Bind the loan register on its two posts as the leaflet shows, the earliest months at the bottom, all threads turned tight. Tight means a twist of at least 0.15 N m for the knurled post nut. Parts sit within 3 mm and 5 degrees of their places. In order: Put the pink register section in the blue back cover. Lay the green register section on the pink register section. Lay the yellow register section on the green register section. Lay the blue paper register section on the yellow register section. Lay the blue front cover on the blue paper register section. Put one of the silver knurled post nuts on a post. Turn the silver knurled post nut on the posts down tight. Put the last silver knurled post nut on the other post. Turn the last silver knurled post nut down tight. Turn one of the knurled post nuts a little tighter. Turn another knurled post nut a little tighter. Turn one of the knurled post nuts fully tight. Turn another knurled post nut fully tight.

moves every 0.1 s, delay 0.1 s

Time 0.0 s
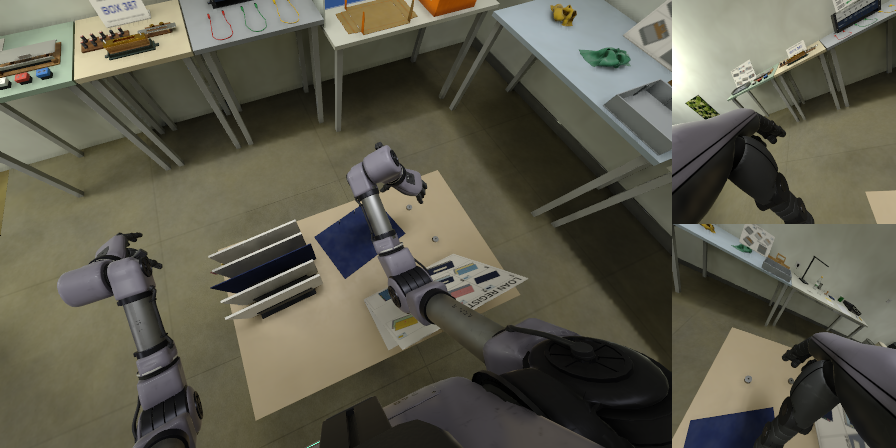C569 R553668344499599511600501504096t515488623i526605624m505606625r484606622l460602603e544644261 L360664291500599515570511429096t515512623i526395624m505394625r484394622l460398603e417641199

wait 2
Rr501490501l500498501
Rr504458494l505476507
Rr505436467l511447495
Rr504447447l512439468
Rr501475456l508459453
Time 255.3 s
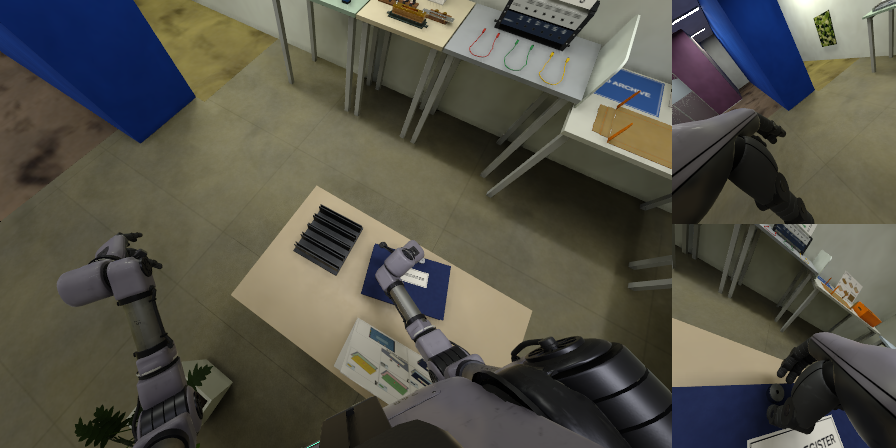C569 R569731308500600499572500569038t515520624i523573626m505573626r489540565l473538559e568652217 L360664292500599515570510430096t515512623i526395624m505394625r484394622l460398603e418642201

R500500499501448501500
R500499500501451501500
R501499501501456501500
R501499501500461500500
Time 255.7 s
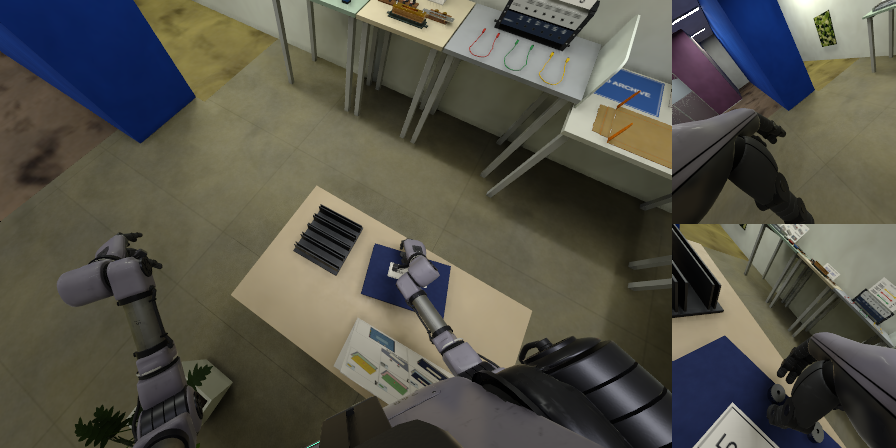C569 R569731308501600500505500600038t515520624i523573626m505573626r489540566l473538559e583649211 L360664292500599515570510430096t515512623i526395624m505394625r484394622l460398603e418642201

R500499501500461500500
R500500500500460501500
R501500500500457501500
R501499501499455500500
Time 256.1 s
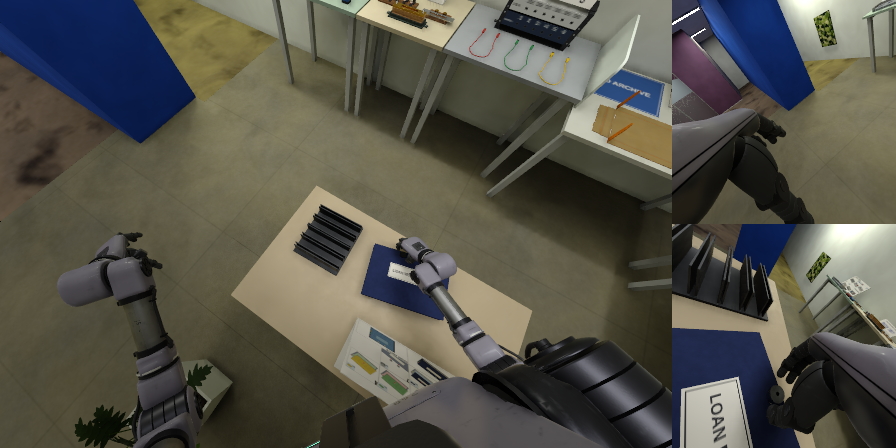C569 R569731308501600501445500584038t515520624i523573626m505573626r489540566l473538559e598645219 L360664292500599515570511430096t515512623i526395624m505394625r484394622l460398603e418642201

R500499501499450500500
R499499501499448501500
R499498501499445501500
R500498501499445501500
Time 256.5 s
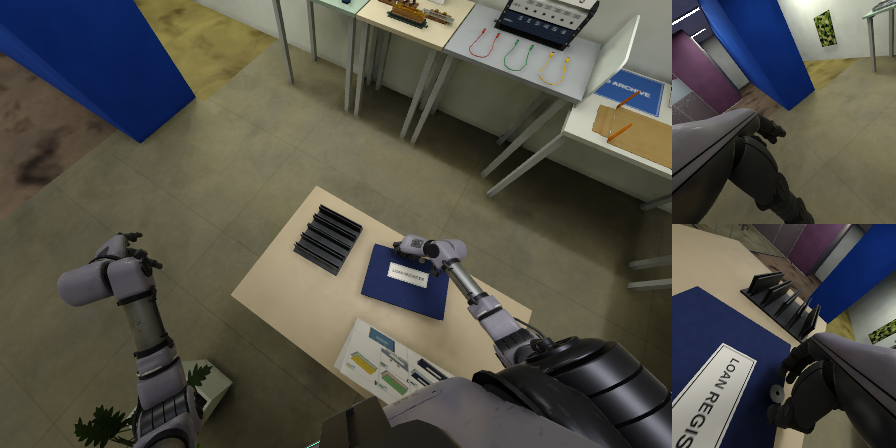C569 R569732308502600501407501536038t515520624i523573626m505573626r489540566l473538559e603643231 L360664292500599515571511430096t515512623i526395624m505394625r484394622l460398603e418642201

R499499500498445501500
R499500500498445500500
R499499501498446500500
R500499500498446499500
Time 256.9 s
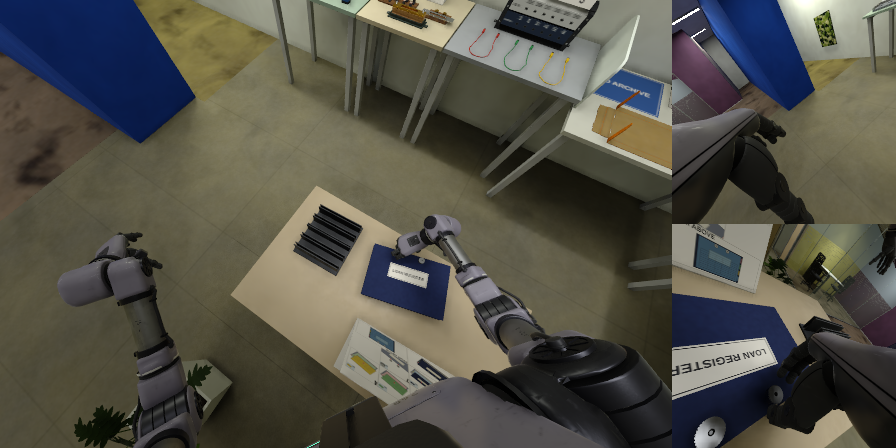C569 R569731308500600502413501451038t515520624i523573626m505573626r489540566l473538559e589646254 L360664292500599515571511430096t515512623i526395624m505394625r484394622l460398603e418642201

R499499500499445499500
R499500499499447499500
R499499500499455499500
R500499500499465498500
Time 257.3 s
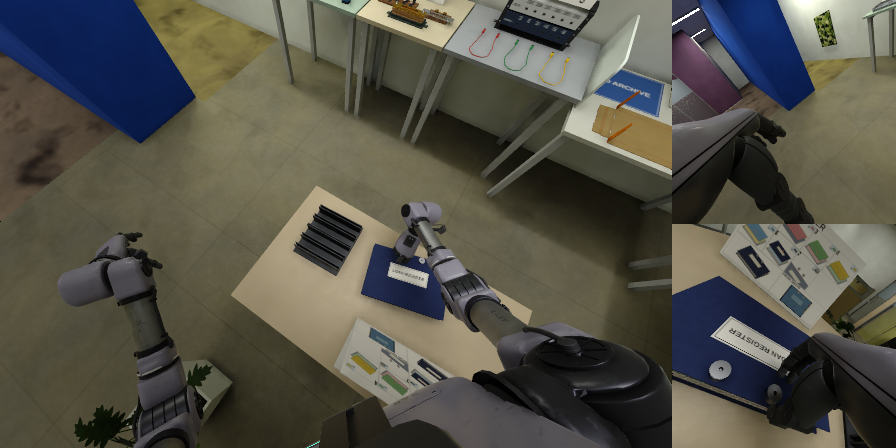C569 R569731308499600501469501405038t515520624i523573626m505573626r489540566l473538559e573647262 L360664292500599515571511430096t515512623i526395624m505394625r484394622l460398603e418642201

R500499500499480498500
R500500500499492499500
R500500500
hold
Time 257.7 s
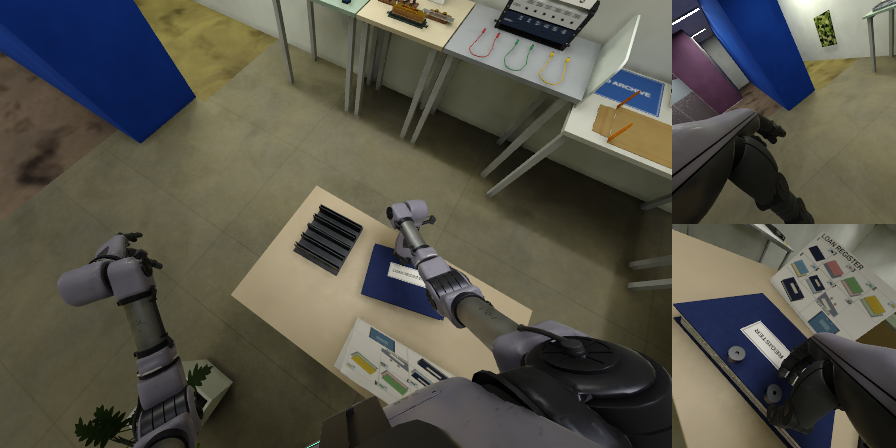C569 R569731308500600500494500400038t515520624i523573626m505573626r489540566l473538559e569647263 L360664292500599515570511430096t515512623i526395624m505394625r484394622l460398603e418642201

hold
R500500500
R500503500t500503500i500495499m500496499
R501509500500501500500t500505500i499493499m500494499
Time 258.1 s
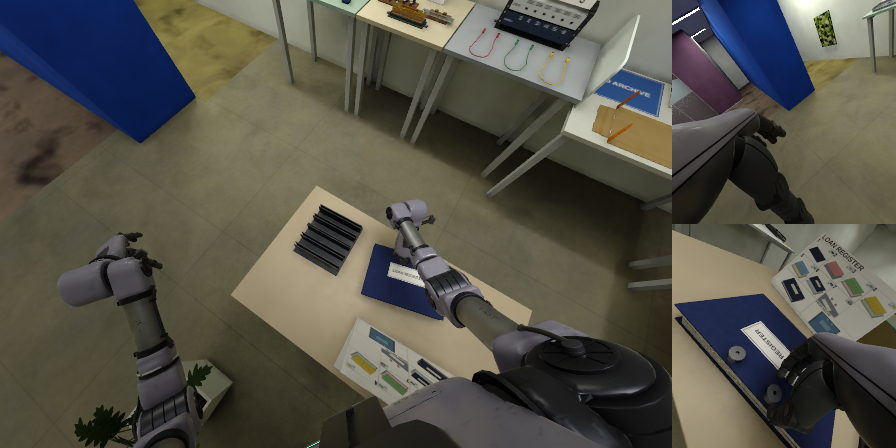C569 R569731308500600500494500400038t515520624i523573626m505573626r489540566l473538559e568647263 L360664292500599515570511430096t515512623i526395624m505394625r484394622l460398603e418642201

R501511499m500495500
R501509500501502500500t500504500i500496500m500496500
R501505500t500504500i500497500m500496500
R501502500500502500500i500497500m500495500
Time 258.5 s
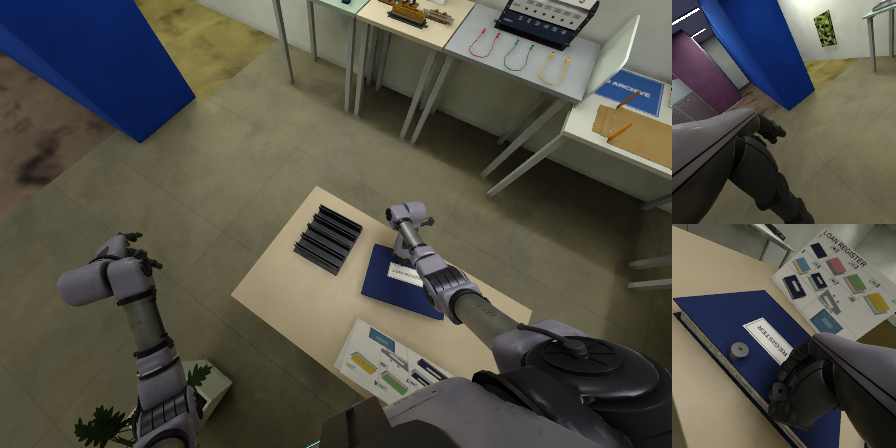C569 R569735308500600501492501400026t515525624i522566625m505567625r489540566l473538559e567646265 L360664292500599515570511430096t515512623i526395624m505394625r484394622l460398603e418642201

Rt500504500i500496500m500496500
R500501500500501500500t500499500m500496500
R500501499500502500500i500496500m500495500
R500501500500503500500i500501500
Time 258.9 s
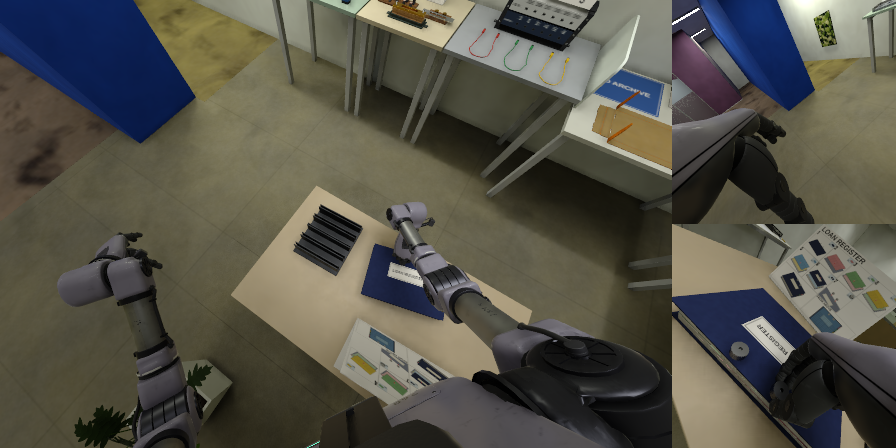C569 R569735308500600500490500400021t514526624i522563625m505562625r489540566l473538559e567646265 L360664292500599515570511430096t515512623i526395624m505394625r484394622l460398603e418642201

R500501501500508500500m500498500
R500501501501516500500t501508499i500498500m500498499l500500499
R500501501501528500500t502514497i499494499m500495498r500500497l500500497
R500501500501541500500t502519495i499491497m500492496
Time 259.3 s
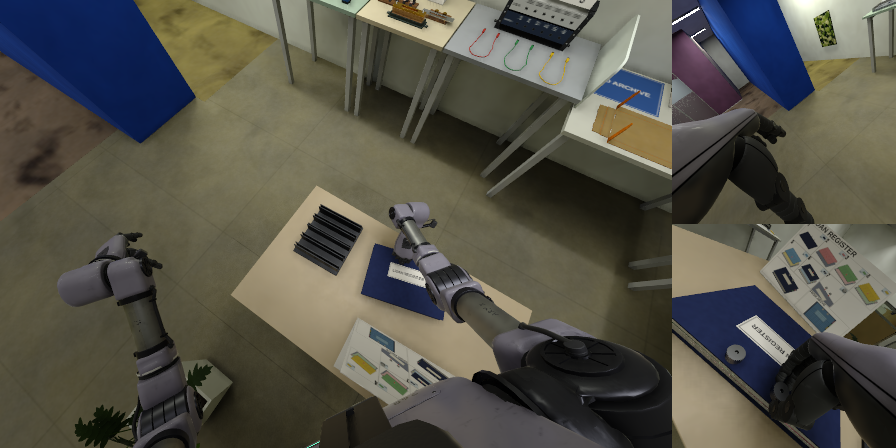C569 R569735308500600500479500402021t515526624i522563625m505561625r489540566l473538559e570645265 L360664292500599515570511430096t515512623i526395624m505394625r484394622l460398603e418642201

R500501500500550501500t502516495r500500497
R500501500501554501500t502517495i499491497m500490496r500500497l500500498
R500500500501553501500i499492498r500500497l500500498
R500500500501554501500l500500498
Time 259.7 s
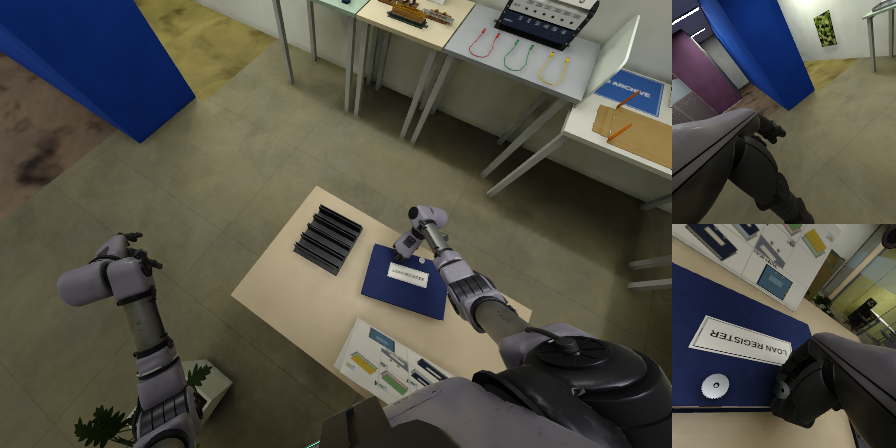C569 R569735308501600501418501443017t514529624i522561625m505560625r489540562l473538556e588646254 L360664292500599515570511430096t515512623i526395624m505394625r484394622l460398603e418642201

R501501500501553502500r500501497l500500498
R501501500501554501500
R501501499501555501500t503517495m500491496r500501497l500501498
R501501499501554501500
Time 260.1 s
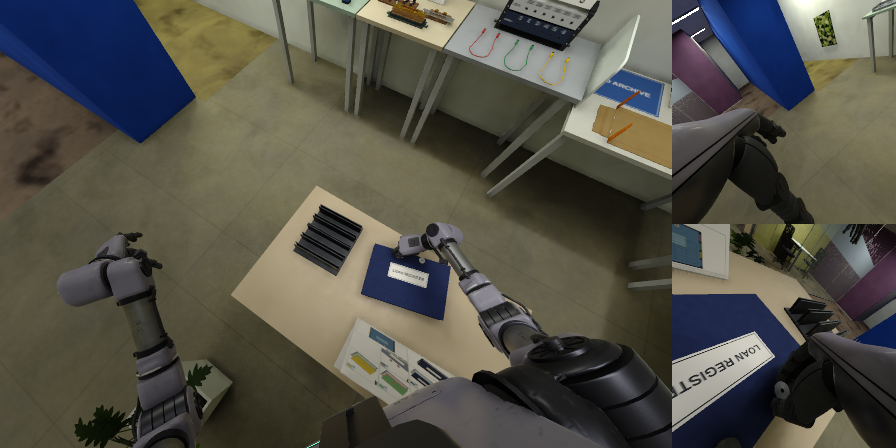C569 R569735308501600500401501515017t514529624i522561625m505560625r488541558l473538554e600644237 L360664292500599515570511430096t515512623i526395624m505394625r484394622l460398603e418642201

R501501499501553500500
R501501499501550500500t504516496r500501499l500501499
R501501498501547500500
R501501498501543500500
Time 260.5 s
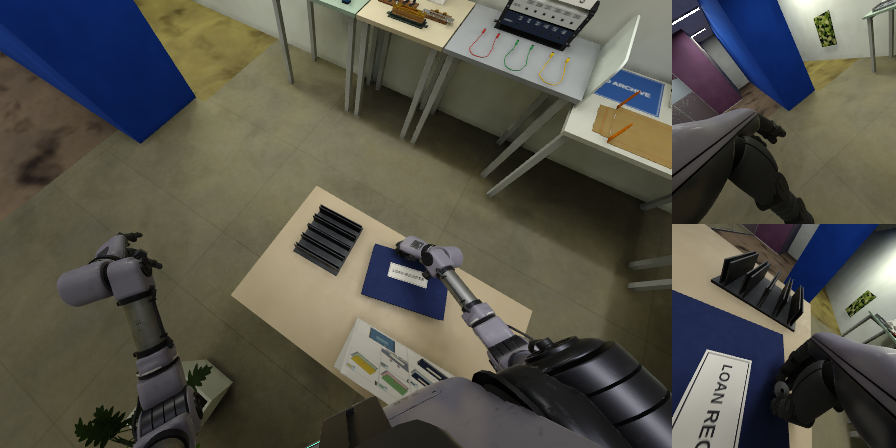C569 R569735308500600500437500578017t514529624i522562625m505560625r488541556l473539552e596646220 L360664292500599515570511430096t515512623i526395624m505394625r484394622l460398603e418642201

R500501498501540500500i499491497r500501499l500501499
R500501498501538499500
R500501498500539499500
R499501498500542499500
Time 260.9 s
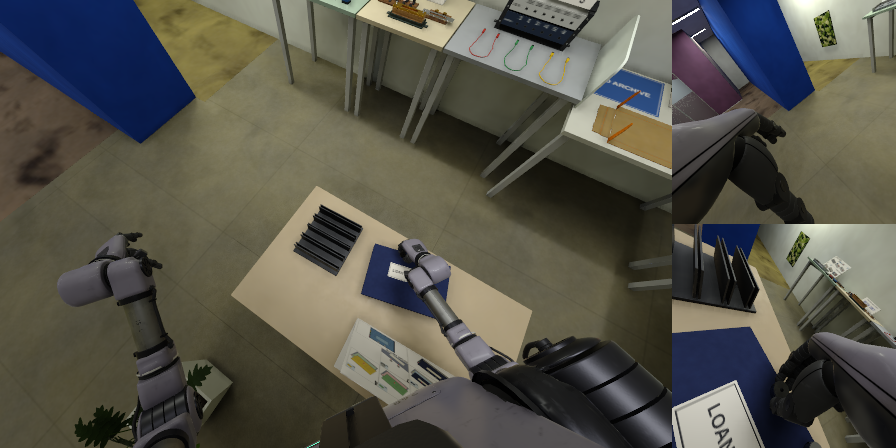C569 R570735308500600500482500598017t515529624i522562625m505560625r488543556l472540551e587648214 L360664292500599515570511430096t515512623i526395624m505394625r484394622l460398603e418642201

R499501498501546500500
R499501498501549500500
R500501498500552499500
R499501499500554499500
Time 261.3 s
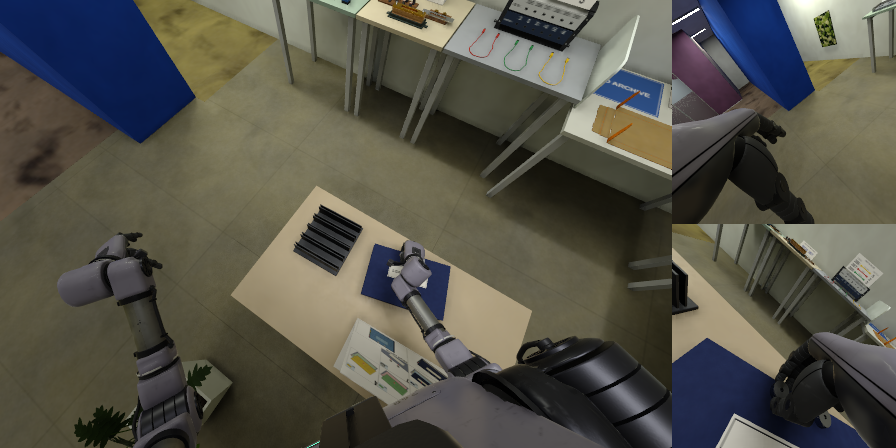C569 R570735308499600500552500586017t515530624i522562625m505560625r488543555l472540551e572652216 L360664292500599515571511430096t515512623i526395624m505394625r484394622l460398603e418642201

R499501499500554499500
R499501499500555500500
R499501499499554500500
R499501499499554500500
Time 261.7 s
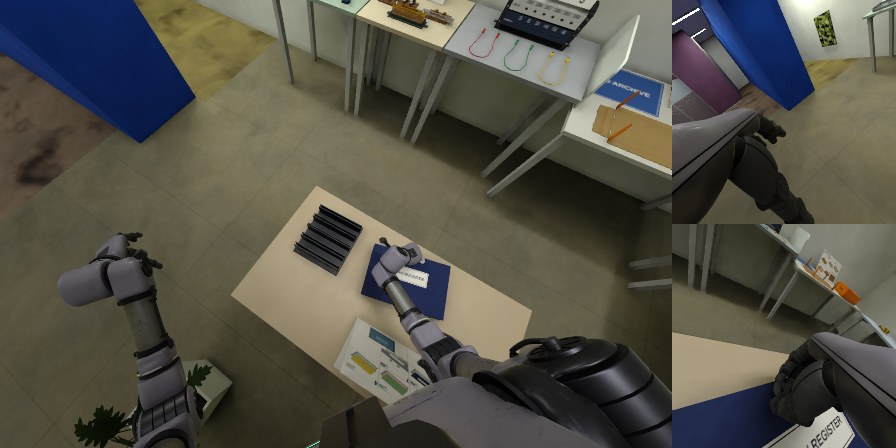C569 R570735308499600501594500535017t515529624i522562625m505560625r488543555l472540551e563653226 L360664292500599515571511430096t515512623i526395624m505394625r484394622l460398603e418642201

R499501499499554499500
R499501499499555500500
R499501499499553500500
R499501499499546500500
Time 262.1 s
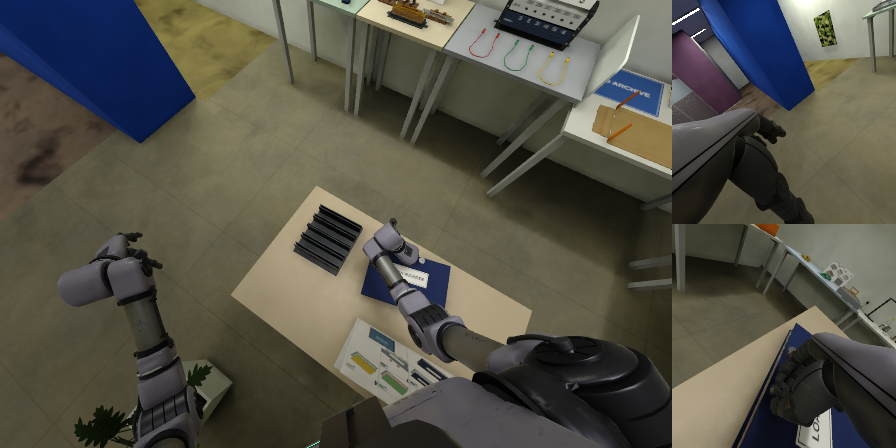C569 R570735308500600502587501451017t514529624i522562625m505560625r488543555l472540551e557651249 L360664292500599515570511430096t515512623i526395624m505394625r484394622l460398603e418642201

R499501499499538500500
R499500499499523500500
hold
hold
